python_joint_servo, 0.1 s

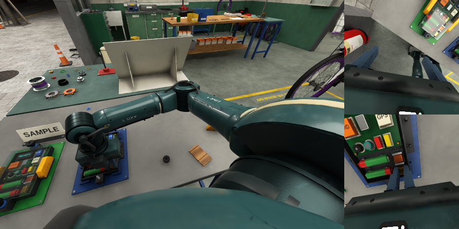R joints 72 15 -85 101 -107 94 105, 384 4 34, 0 -1 -100, -34 -94 1, 12. L joints -24 119 26 97 116 -85 19, 421 416 237, 0 0 -100, 0 -100 0, 110. Torso joints 397. Base. Head -37 44. Camera 95 -49 479, 58 -43 -69, -60 -80 0
right.servo_j([1.261, 0.263, -1.491, 1.769, -1.862, 1.638, 1.836])
right.gripper.move(0.012)
left.servo_j([-0.422, 2.081, 0.449, 1.696, 2.027, -1.492, 0.326])
left.gripper.move(0.110)
torso.move(0.397)
base.move(0.000, 0.000, 0.000)
head.move(-0.640, 0.768)

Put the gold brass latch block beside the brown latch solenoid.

right.servo_j([1.260, 0.264, -1.492, 1.770, -1.863, 1.636, 1.837])
right.gripper.move(0.027)
